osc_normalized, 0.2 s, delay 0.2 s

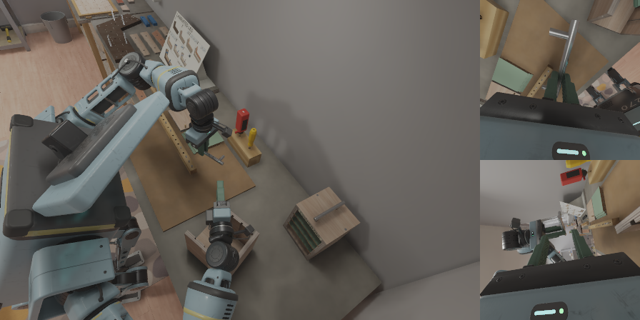R 490 -149 261, 35 94 -1, 0 -1 -100, 45. L 494 16 264, 0 0 -100, -87 -49 0, 11. Base. Camera 309 -503 944, 34 51 -79, 90 -43 11

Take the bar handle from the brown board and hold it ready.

[0.000, 0.000, 0.000, 0.000, 0.000, 0.000, 0.18, 0.000, 0.000, 0.000, 0.000, 0.000, 0.000, 1.00, -0.074, 0.089, -0.113]
